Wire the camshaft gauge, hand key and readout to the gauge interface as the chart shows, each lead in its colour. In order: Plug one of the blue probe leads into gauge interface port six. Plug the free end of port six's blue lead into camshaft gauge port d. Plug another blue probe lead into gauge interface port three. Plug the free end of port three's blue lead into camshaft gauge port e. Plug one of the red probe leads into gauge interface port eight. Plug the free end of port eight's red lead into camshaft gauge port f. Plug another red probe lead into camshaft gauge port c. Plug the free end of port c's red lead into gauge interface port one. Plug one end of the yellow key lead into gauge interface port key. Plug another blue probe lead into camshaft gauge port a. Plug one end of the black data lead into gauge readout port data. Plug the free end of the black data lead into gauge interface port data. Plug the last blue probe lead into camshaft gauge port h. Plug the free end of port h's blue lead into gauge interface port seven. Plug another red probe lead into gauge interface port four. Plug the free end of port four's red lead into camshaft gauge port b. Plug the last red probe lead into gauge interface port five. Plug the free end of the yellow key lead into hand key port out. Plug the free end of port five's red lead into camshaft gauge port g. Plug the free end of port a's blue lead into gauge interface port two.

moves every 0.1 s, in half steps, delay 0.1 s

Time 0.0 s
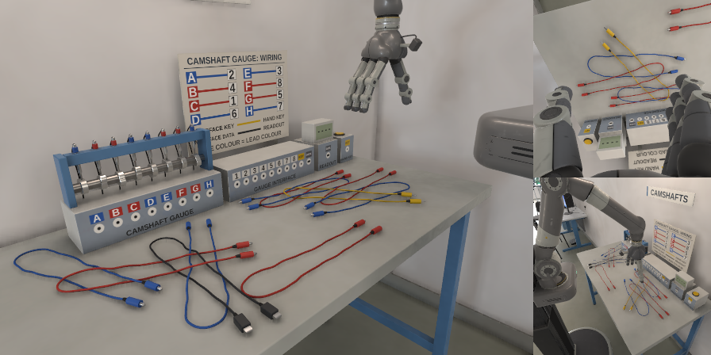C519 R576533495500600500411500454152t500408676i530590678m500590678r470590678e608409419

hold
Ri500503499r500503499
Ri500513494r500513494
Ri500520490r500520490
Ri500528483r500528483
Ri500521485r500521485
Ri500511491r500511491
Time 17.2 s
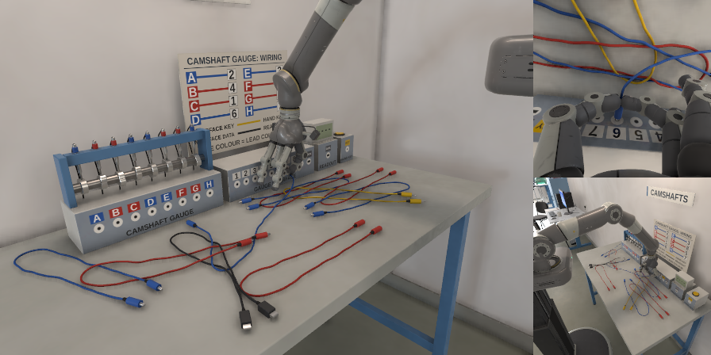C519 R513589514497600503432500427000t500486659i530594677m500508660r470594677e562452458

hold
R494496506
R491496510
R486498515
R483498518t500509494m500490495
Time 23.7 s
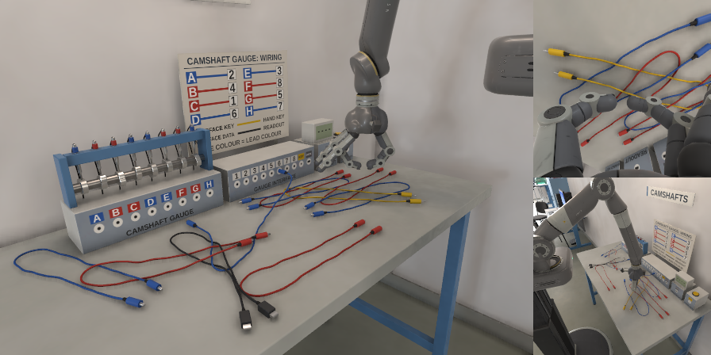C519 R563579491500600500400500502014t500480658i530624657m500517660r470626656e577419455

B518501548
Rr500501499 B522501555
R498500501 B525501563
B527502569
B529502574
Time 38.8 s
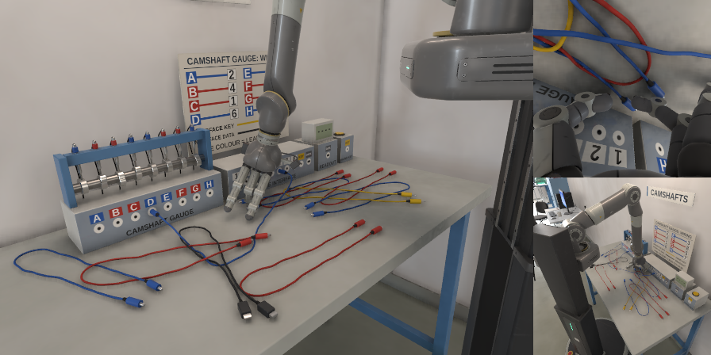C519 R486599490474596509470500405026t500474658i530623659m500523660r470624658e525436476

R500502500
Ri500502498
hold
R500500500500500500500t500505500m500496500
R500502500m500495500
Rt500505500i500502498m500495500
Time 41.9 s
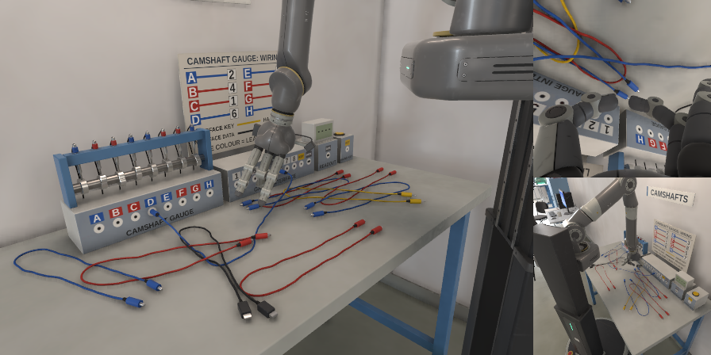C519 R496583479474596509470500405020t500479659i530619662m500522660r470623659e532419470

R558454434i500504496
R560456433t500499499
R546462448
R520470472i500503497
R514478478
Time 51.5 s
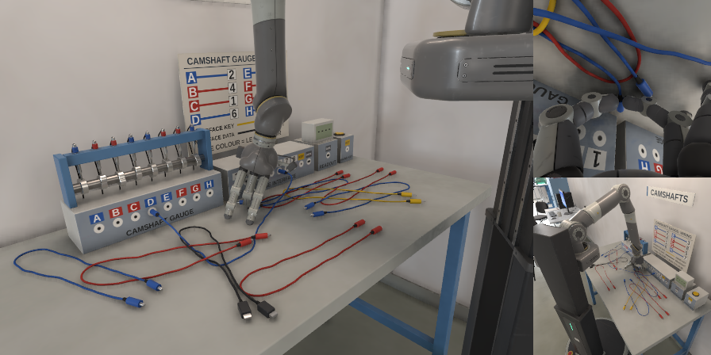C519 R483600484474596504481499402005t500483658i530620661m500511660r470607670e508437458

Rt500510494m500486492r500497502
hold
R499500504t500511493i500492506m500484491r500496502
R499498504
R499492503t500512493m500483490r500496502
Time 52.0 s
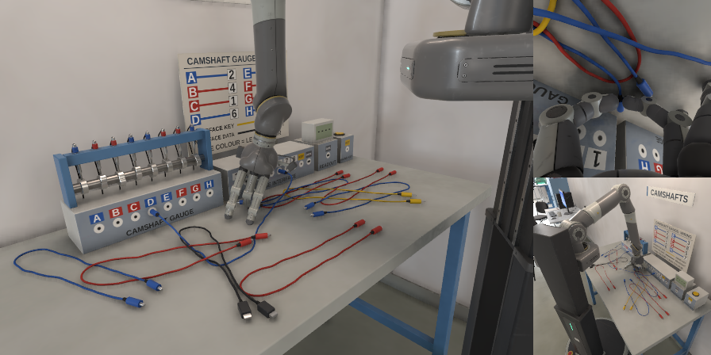C519 R483599485474596504481499402005t500483658i530619661m500511660r470602672e509437458

R502486499
R511476488i500492506m500482489r500496502
R520470478t500509495i500492505m500488493r500495502
R523470473t500506496i500492505m500492496
R520476478i500492505
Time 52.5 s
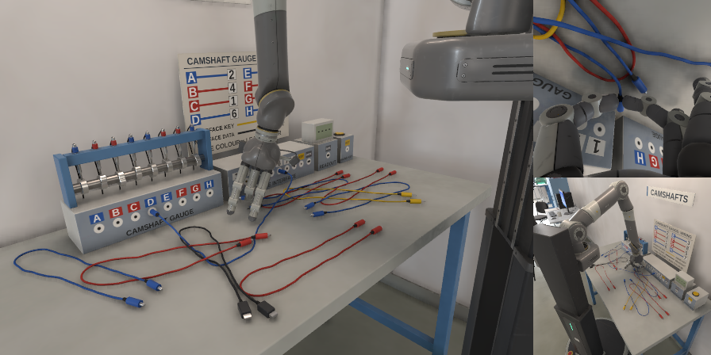C519 R485595482474596505481500402004t500483659i530610669m500510660r470597675e509432454

R511488488i500492505r500499501
Ri500493504
R500500500
hold
hold
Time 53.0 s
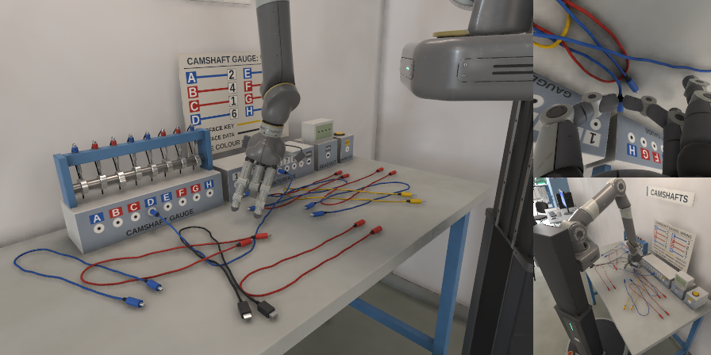C519 R488591479474596506481500402004t500483658i530599675m500511660r470595676e509429451

hold
hold
hold
hold
hold
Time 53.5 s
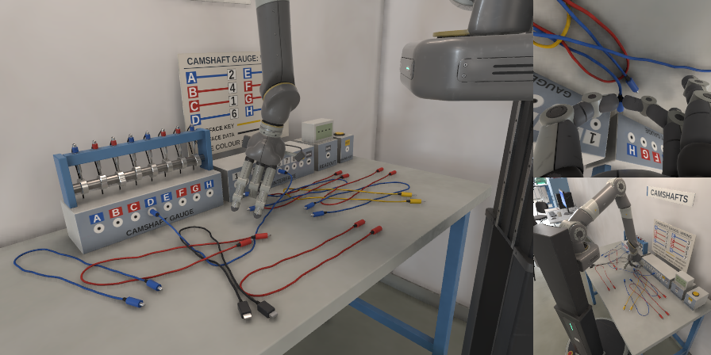C519 R488591479474596506481500402004t500483658i530598675m500511660r470594676e509429451

R513494481
R521488463500498500500
R510490461500488494500e502484487
R493498468498478488500e519486519
R487502475497474486500t500507495i500499500m500490494e532488544
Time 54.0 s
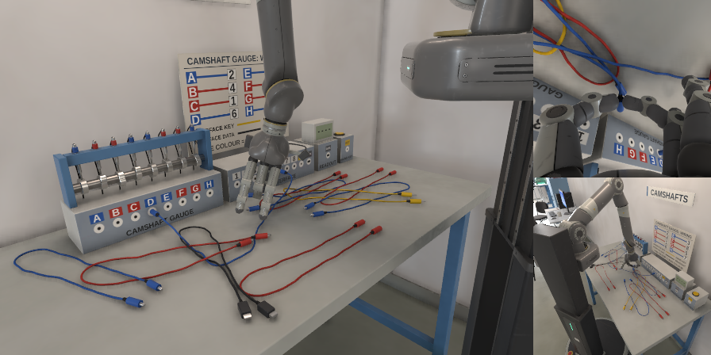C519 R490589472476597504487501401004t500483658i530598675m500511660r470594677e508426448

R490502476497472484500t500509495m500488493e549492570
R490502476499472485500t500510494i500499500m500486492e564502594
R485506486502472487500t500511493i500498501m500484490e568518601
R484508491502474489500t500512492m500483489e553530581
R488512483500474487500m500482488
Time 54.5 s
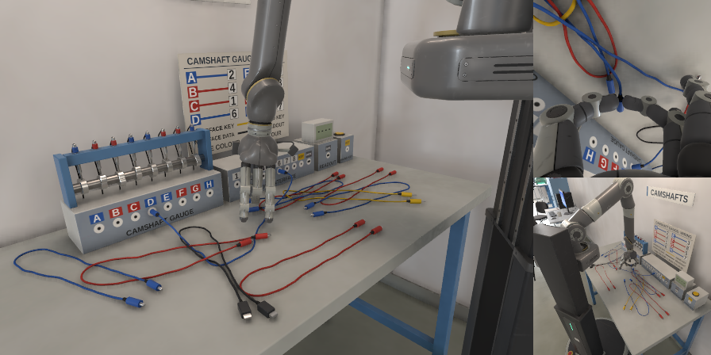C519 R487591467489599500513501401004t500483658i530596676m500511660r470594677e520426465

R487512486502476487500i500499500
R489516485502478487500
R490524489501484491500
R496530493501490496500
R499526496t500511494i500499500m500485491
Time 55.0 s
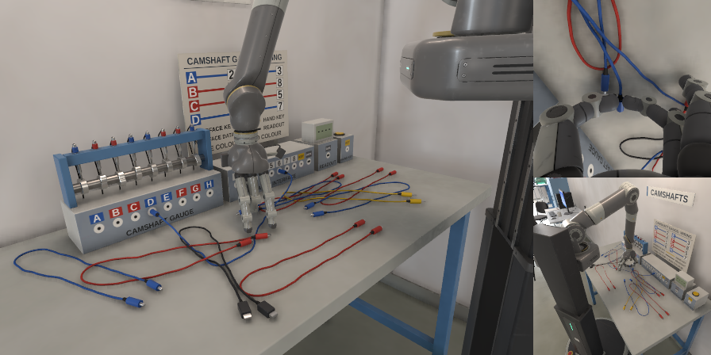C519 R484596464500600500532500405004t500483658i530595676m500511660r470594677e523435474

R499518498t500507496m500490495r500499500
hold
Rt500508495i500499501m500488493r500499500
Rt500509494m500486492
Rt500511493m500484490
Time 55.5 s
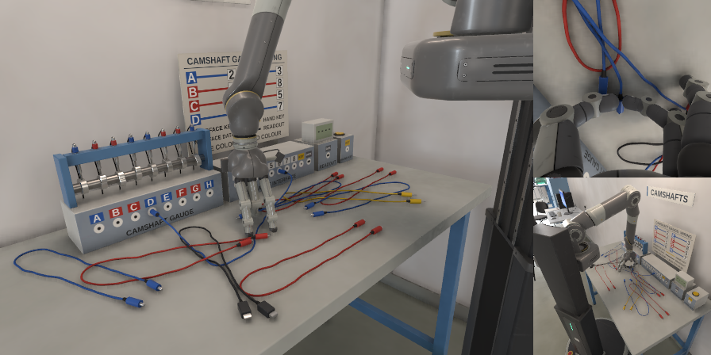C519 R484598463501600497533497406004t500483658i530595676m500511660r470595676e523439476

Rt500512493m500482489
Rt500512492m500482488
hold
hold
hold
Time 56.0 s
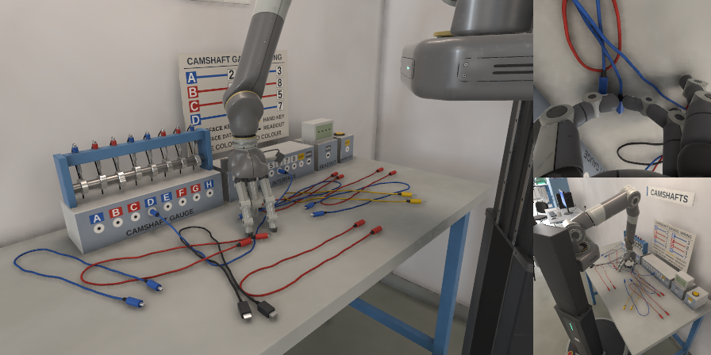C519 R484598463501600497533497406004t500483658i530595676m500511660r470594676e523439476

hold
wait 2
R500506500506500500500t500508495m500488493
Rt500502499i500499500m500497499
R500504500t500499500i500499500m500501500
R500502500t500497500i500500501m500503500
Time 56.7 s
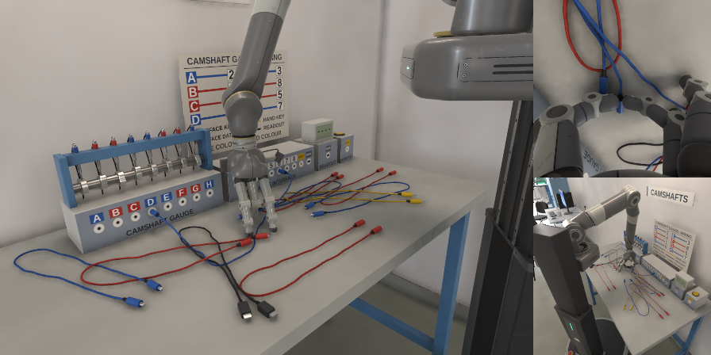C519 R484598463501600498534497406004t500483658i530595676m500511660r470594676e523439476

R500496500t500496500i500500501m500504500
R500488500t500494500i500504498m500507500r500504498
R500470500t500494500i500510495m500509500r500519490
R500454500503494501500i500522487r500521488
R502458499501468502500i500520487r500517490
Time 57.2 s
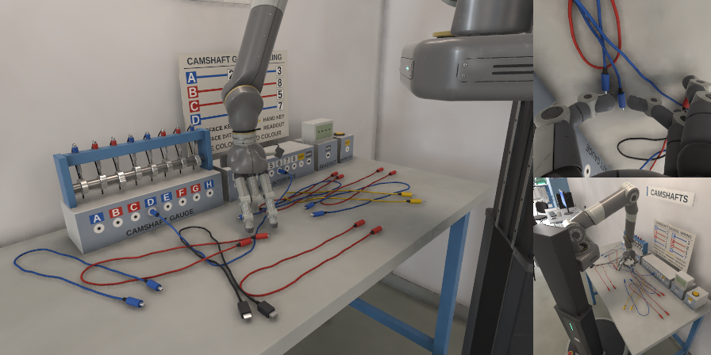C519 R484594463501600500534499406019t500477658i530602673m500519660r470605671e523435474

R503470497500442500500t500499500i500516488r500513491
R504476494500434500500i500508493r500510493
R504474494500440500500i500510492r500506495
R506478494500464500500i500508493
R506486494i500504496r500502498
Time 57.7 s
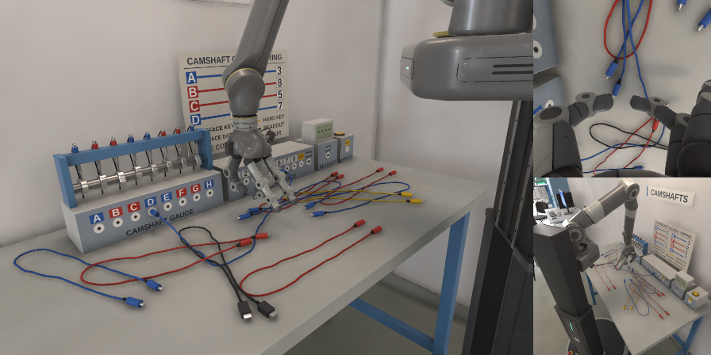C519 R485585462500600500575500434023t500475658i530622659m500522661r470623659e528429475

Ri500501499
hold
Rr500503497
hold
hold
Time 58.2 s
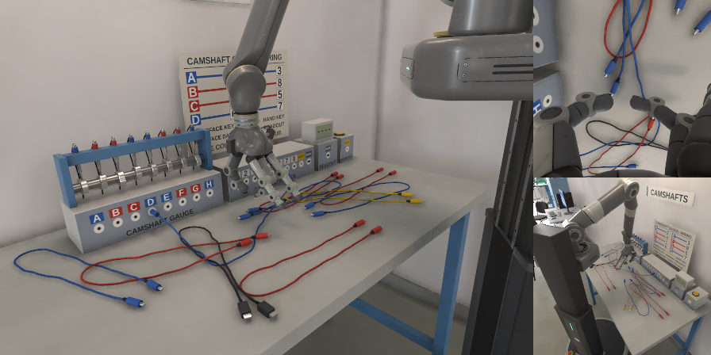C519 R486584461500600500576500435023t500475658i530625657m500522661r470623659e529427474

hold
R502526506t500502500m500499500r500502498
R506550511t500502499i500499501m500496498r500501499
R506556513500502500500t500501499i500500499m500499499r500502498e483544512
R503546509t500501500i500500499r500504496
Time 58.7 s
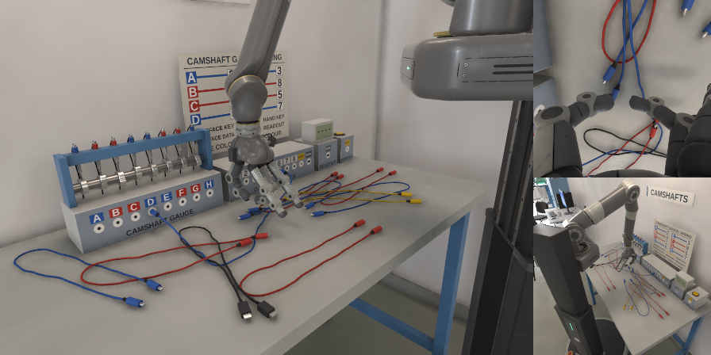C519 R486591463500600500576500435020t500476658i530624657m500520660r470622660e527431475

R504536507i500501499m500501501
R501526504
R500520500
R500514500
R500508500r500503497
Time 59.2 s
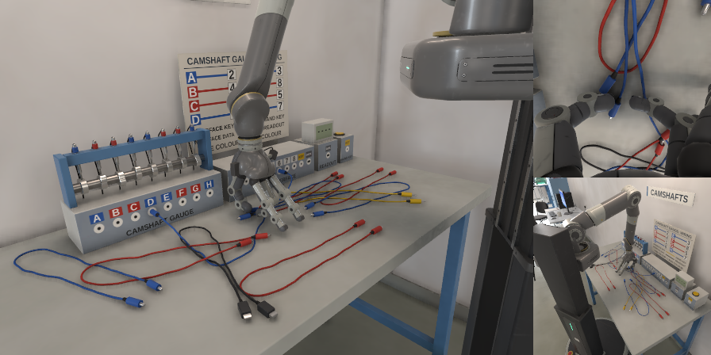C519 R487599464500600500575500434020t500477658i530625656m500521660r470622660e524439477

R500502500
Rr500505496
hold
Rr500503497
Rt500505500m500495500
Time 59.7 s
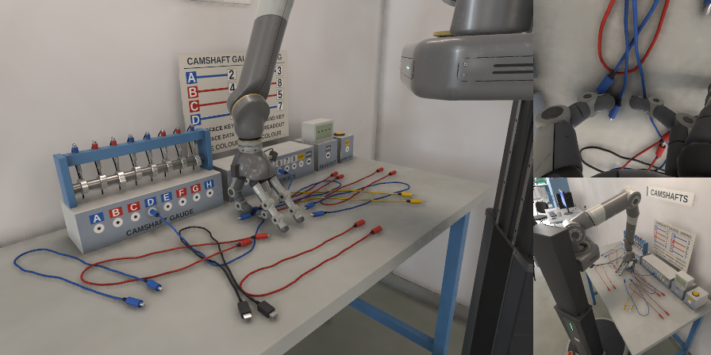C519 R487600464500600500575500434020t500477658i530625657m500521660r470625657e523440476

R500502500
Rt500505500m500495500
Rt500504500m500495500
R499500498t500503500m500495500
R500500500t500504500m500495500
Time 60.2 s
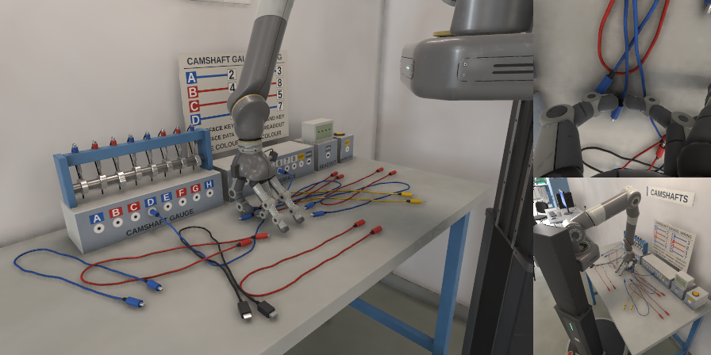C519 R487600464500600500575500434010t500482658i530625657m500515660r470625657e523440476

R500500500t500504500m500495500
Rt500505500m500495500
Rt500501498i500499501m500497498r500499501
R500498500t500503498i500495504m500494497r500495504
R500494500t500503497i500493506m500494496r500493506
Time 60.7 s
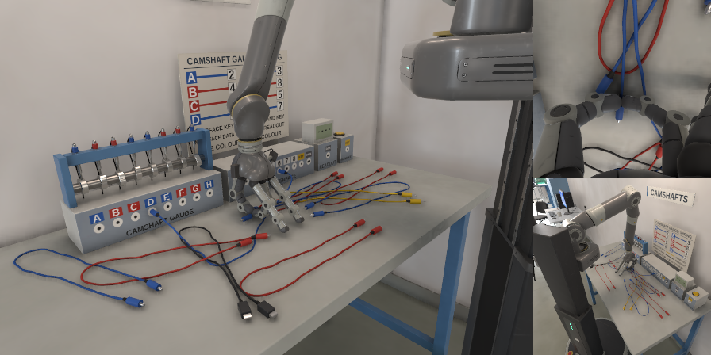C519 R487600464500600500575500434000t500487659i530625657m500509661r470625657e523440476

R500488500t500504498i500492506m500493497r500492506
R500482500t500505497i500492506m500493496r500492506
R500474500i500492506m500492496r500492506
R500470500t500506497i500492505m500492495r500492505
R502472499i500492505m500491495r500492505
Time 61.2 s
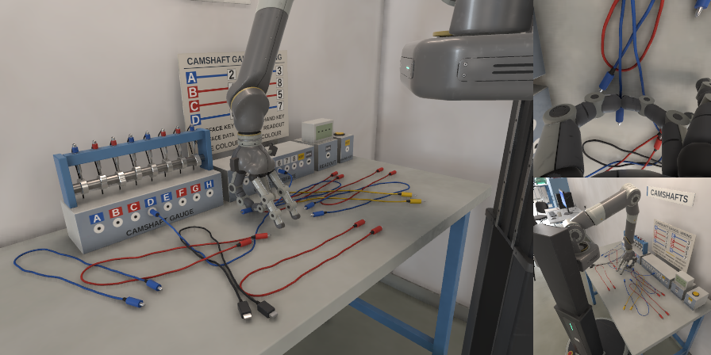C519 R487595464500600500575500434000t500487658i530613666m500508660r470612666e525436476

R500478500i500492505r500492505
Ri500492505r500492505
Ri500492504m500490494r500492505
Ri500491504r500492504
hold
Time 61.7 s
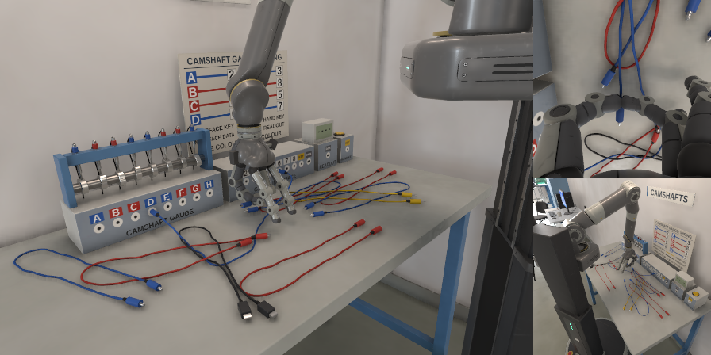C519 R487592464500600500575500434000t500487658i530600673m500508660r470600674e527433476

hold
Ri500498501r500498501
R501496502
R504478511
R510460524500506500500
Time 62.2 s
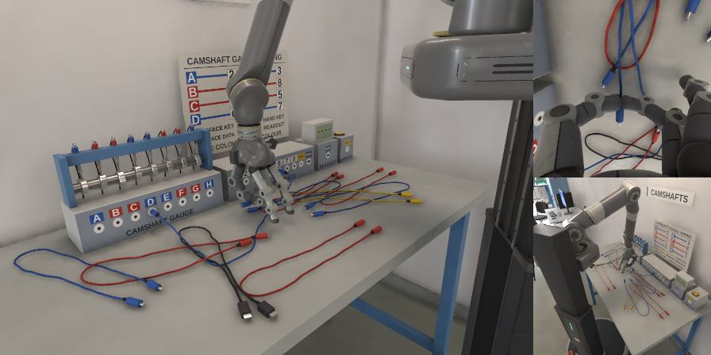C519 R487591464500600500575500434000t500487658i530595676m500508660r470595676e527433476

R517458532500532500500
R521468537498558501500
R524484538498572501500t500507496m500489493
R526494538499574503500
R526500533499572503500e516492505
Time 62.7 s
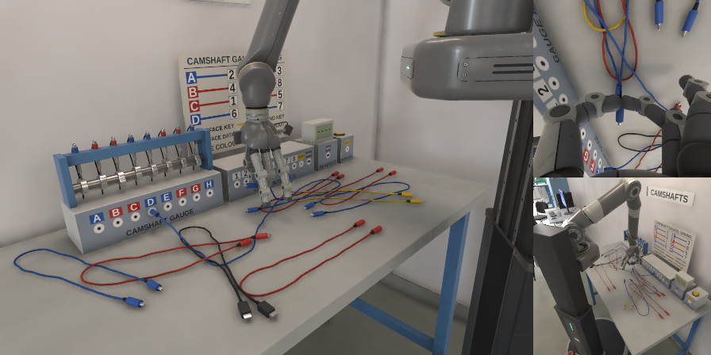C519 R492583473500600500545500411000t500487658i530595676m500508660r470595676e536425478

R525504536501572502500e510496503
R525510536501572502500
R523512537501572502500
R519514538501574502500
R513514538501572502500
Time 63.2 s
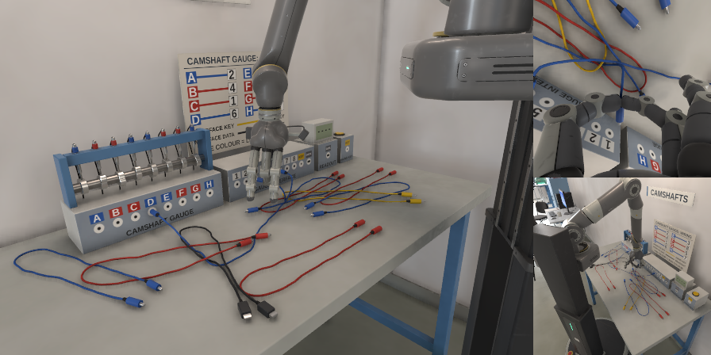C519 R499585484497600501470500405000t500487658i530595676m500508660r470595676e538424478

R505520539501562502500
R497522539502550499500
R489522529502528499500
R488516521
R493508511
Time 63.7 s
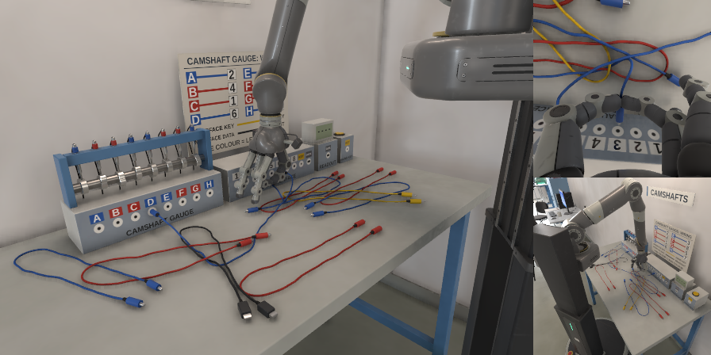C519 R499590493497600503432500427000t500487658i530595676m500508660r470595676e535429479

hold
hold
hold
hold
R500500500
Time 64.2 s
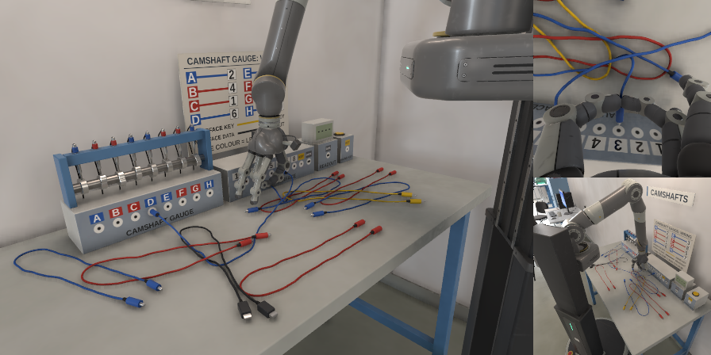C519 R498591494497600503432501427000t500487658i530595676m500508660r470595676e534430480

R496500501
R490502508
R487504513
R489504512
R492502509
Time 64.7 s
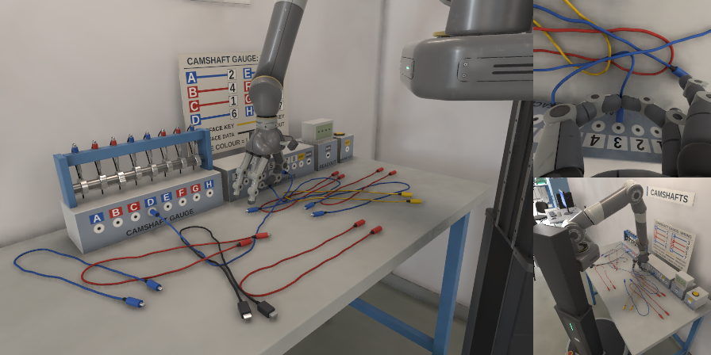C519 R496592496497600503432501427000t500487658i530595676m500508660r470595676e535431481

R493500504
R493498504
R494492502
R496488499
R493486498
